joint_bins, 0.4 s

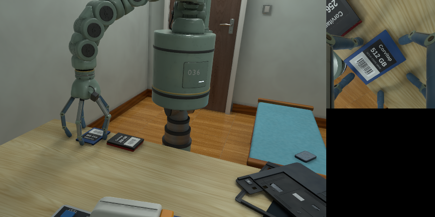R joints 24 29 27 8 -3 20 59, 289 -495 11, 0 0 -100, -71 -70 0, 113, tips 0 -63 191, 61 -20 191, 36 50 191, -37 51 191, -59 -19 191. Torso joints 181. Camera 1104 -582 429, -85 38 -37, 39 92 4

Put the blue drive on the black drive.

122 127 129 129 124 127 133 158 128 128 128 127 128 128 128 128 128 129 127 128 128 128 128 128
